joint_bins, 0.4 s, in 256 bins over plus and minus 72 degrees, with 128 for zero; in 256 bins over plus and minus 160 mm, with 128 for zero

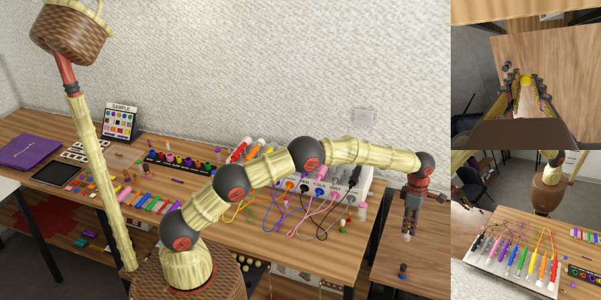R joints 50 53 15 47 0 65 -136, 547 -608 136, 0 0 -100, 100 -6 0, 21. Torso joints 246. Base. Camera -702 -670 1319, 70 44 -57, 46 -88 -11

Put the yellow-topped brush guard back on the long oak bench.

119 101 139 154 128 118 137 34 128 128 128 128
